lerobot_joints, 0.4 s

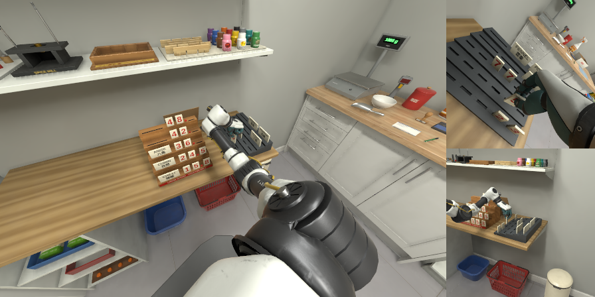R joints 32 28 68 -17 -97 80, 469 -564 124, -1 -5 -100, -13 -99 5, 1, tips 15 39 124, 24 55 126, 7 55 125, -10 40 59, -21 40 53. Torso joints 441. Base. Head -45 46. Camera 50 -63 686, 49 -49 -72, -70 -71 0
{"j1.pos": 31.7, "j2.pos": 27.6, "j3.pos": 68.3, "j4.pos": -16.9, "j5.pos": -97.4, "j6.pos": 80.3, "grip.pos": 2, "thumb_x.pos": 14.8, "thumb_y.pos": 38.5, "thumb_z.pos": 124.1, "index_x.pos": 23.9, "index_y.pos": 54.5, "index_z.pos": 125.6, "middle_x.pos": 6.8, "middle_y.pos": 55.4, "middle_z.pos": 125.3, "ring_x.pos": -9.9, "ring_y.pos": 39.6, "ring_z.pos": 58.8, "little_x.pos": -21.0, "little_y.pos": 39.5, "little_z.pos": 53.3, "t1.pos": 441.4, "forward.pos": 0.0, "left.pos": 0.0, "turn_left.pos": 0.0, "pan.pos": -44.8, "tilt.pos": 45.7}

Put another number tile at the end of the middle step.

{"j1.pos": 28.9, "j2.pos": 25.6, "j3.pos": 83.5, "j4.pos": -11.7, "j5.pos": -93.4, "j6.pos": 57.7, "grip.pos": 0, "thumb_x.pos": 16.6, "thumb_y.pos": 50.1, "thumb_z.pos": 120.0, "index_x.pos": 22.8, "index_y.pos": 48.8, "index_z.pos": 123.6, "middle_x.pos": 6.3, "middle_y.pos": 50.3, "middle_z.pos": 123.2, "ring_x.pos": -9.9, "ring_y.pos": 40.6, "ring_z.pos": 56.8, "little_x.pos": -21.0, "little_y.pos": 40.5, "little_z.pos": 51.3, "t1.pos": 441.4, "forward.pos": 0.0, "left.pos": 0.0, "turn_left.pos": 0.0, "pan.pos": -44.6, "tilt.pos": 45.7}
